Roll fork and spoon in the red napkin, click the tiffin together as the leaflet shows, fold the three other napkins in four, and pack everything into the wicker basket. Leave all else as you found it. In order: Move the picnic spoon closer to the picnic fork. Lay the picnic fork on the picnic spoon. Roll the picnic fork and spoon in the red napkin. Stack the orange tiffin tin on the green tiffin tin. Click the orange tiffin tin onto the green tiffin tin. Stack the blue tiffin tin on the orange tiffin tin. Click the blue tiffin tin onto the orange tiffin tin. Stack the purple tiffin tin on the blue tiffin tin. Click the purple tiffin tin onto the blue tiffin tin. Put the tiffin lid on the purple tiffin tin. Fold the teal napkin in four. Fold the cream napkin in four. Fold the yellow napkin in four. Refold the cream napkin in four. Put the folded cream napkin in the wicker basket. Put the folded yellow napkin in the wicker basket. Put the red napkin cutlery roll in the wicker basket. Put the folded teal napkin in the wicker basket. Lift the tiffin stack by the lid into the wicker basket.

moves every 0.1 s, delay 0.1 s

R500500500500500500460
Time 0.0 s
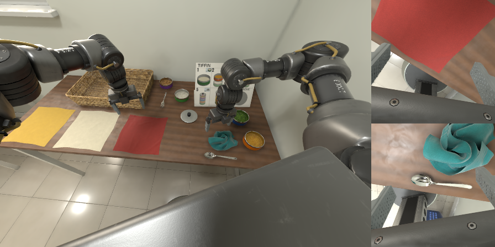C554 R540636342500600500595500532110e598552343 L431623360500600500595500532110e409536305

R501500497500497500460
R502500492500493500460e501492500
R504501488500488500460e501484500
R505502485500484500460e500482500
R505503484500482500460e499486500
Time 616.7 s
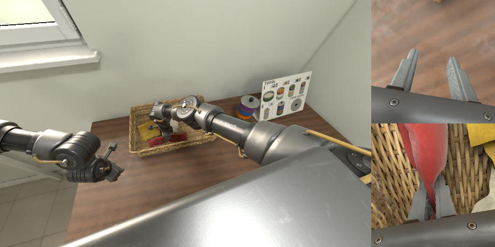C554 R469694356501600495474505597008e507589326 L422650297492594533585524452040e374556287

hold
hold
R500500499499500500540
R500499499499500500540
R500499500500500500540
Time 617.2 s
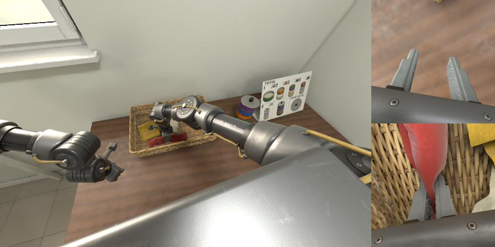C554 R469694356501600495474506596008e507589326 L422650297492594533585524452040e374556287

R500499501500500500540
R500499500500500500536
hold
R501499500
R501497500
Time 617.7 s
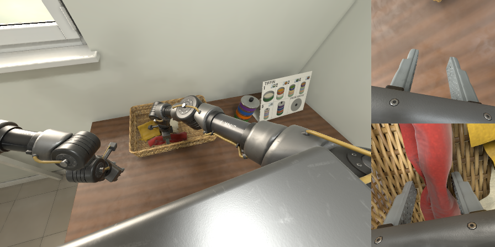C554 R469694356501600494474506596056e507589326 L422650297492594533585524452040e374556287

R500488500
R500478500
R500473500
R501473500
R502473500
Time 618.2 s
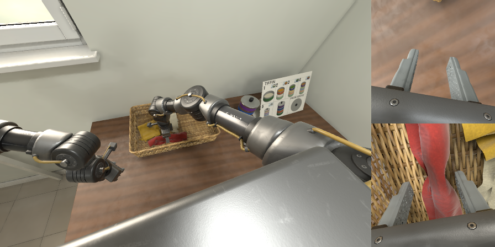C554 R469686356501600495474505597058e512582333 L422650297492594533585524452040e374556287

R503474500
R504474500
R506475500
R504485500
hold
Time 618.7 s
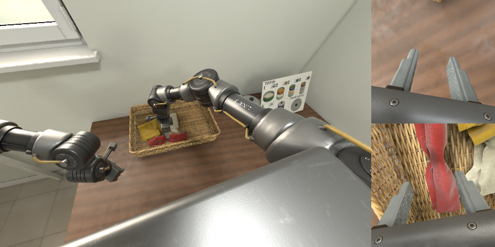C554 R471672356501600495474505596058e519572340 L422650297492594533585524452040e374556287

hold
hold
hold
R502494499500502501492 L502499506499504501514
R504487498501504502500 L504499513498508502500
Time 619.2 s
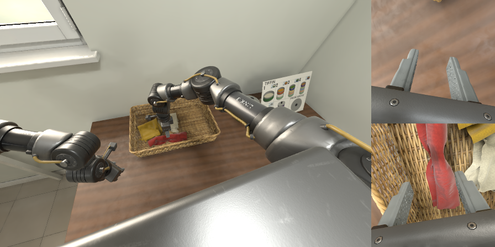C554 R471670356501600494474506596058e520571340 L422650297492594533585524452040e374556287

R506481498501506503500 L506498519498511502500
R507478497501508504500e523484513 L507498522497513503500
R506479497500508504500 L507497523497514503500
R504481498500508504500 L508497523497515503500
R502485499501509504500 L507498523497515503500
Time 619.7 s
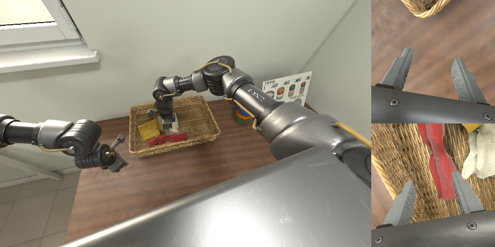C554 R474661355495600496485503599050e530564346 L424649307494595530572525435054e374555287

R500487500501508504500 L507498524497515503500
R498490500501507505500 L507498524497514503500
R498491500501508505500 L507498523497514504500
R498492500501508505500 L507498523497515504500
R499492500501508505500 L507498524497515503500e512493510
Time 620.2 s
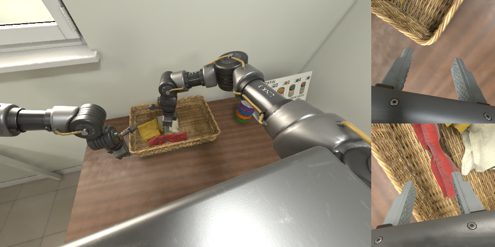C554 R473654355486599500501500600050e539562349 L428648320496597525549524416054e379553291

R498492500502508505500 L506497524497515503500
R498492500502507505500 L506497523497514504500
R497493500501507505500 L507498523497514504500
R497493500501508505500 L506498524497514503500
R497493500501508505500 L506498524497515503500
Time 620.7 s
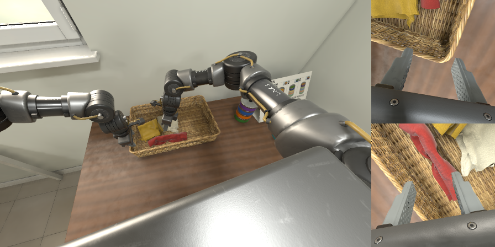C554 R472650355477597505515498599050e545562350 L432647332496598520523521405054e387550296

R496493500502507505500 L506498523497515503500
R495494500502507505500 L506497523497515503500
R495495500501508506500 L507497524497514504500
R495495500501508506500 L507498524497514504500
R495495501502507505500 L507498524497515503500
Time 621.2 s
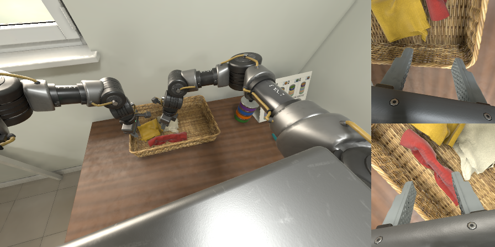C554 R470646355469594512530498595050e550564350 L435646345495599515494515401054e397548302

R494496500502507505500 L506498524497515503500
R493496500501508505500 L505498523497514504500
R492496500501508505500 L505497523497514504500
R492497500502507505500 L506497523497514503500
R492498500502507505500 L507498524497515503500
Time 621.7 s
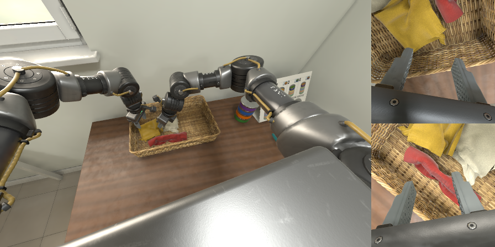C554 R467644356463591519543499590050e552566350 L439645358492599510467507406054e413548307

R492498500501508505500 L506498523497514503500
R493498500501506504500 L505498519498511503500
R494499500501504503500e498500500 L503498513499508502500
L502499507499505501500
hold
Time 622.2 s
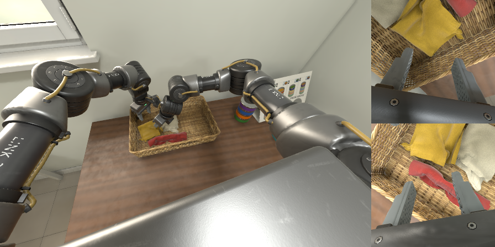C554 R462643356458587526554500584050e550568349 L441644369489599507446500416054e430550310

hold
hold
hold
B499500497
B498500491
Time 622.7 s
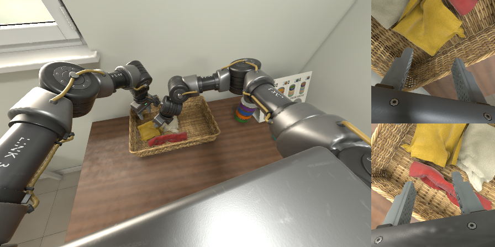C554 R462643356458587527554500584050e550568349 L442644370489599507445500416054e431551310

B497500483
B495500476
L502499500 B493500470
R502499500 B492500464
B491500458
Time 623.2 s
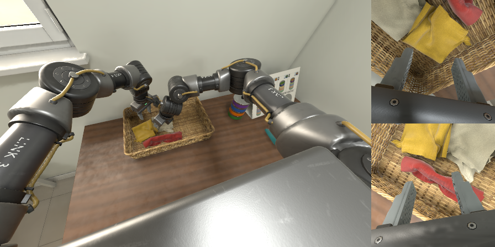C554 R463643356458587526554500584050e551568349 L442644370489599507445500416054e432551310

B490500453
L501500500 B489501448
R501500500500501500500 B488501441
B487501437
B486501433
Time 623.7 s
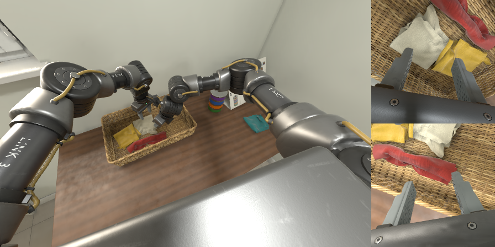C554 R463643356459587527555500584050e551567349 L442644370489599507445500416054e432551310

L501499499 B484501430
B483501425
B483501422
L501499499 B483501420
B483502418
